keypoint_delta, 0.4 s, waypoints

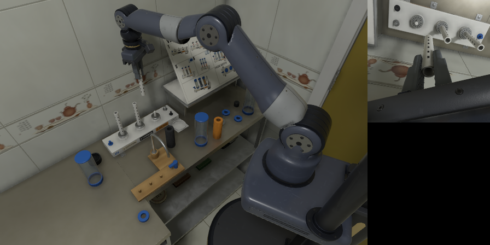R -196 525 801, 0 100 1, -35 0 -94, 16. Base. Camera 1614, -2 71 71, 100 3 0

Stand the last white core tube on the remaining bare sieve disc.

R530574528504500488499500512 B500500500
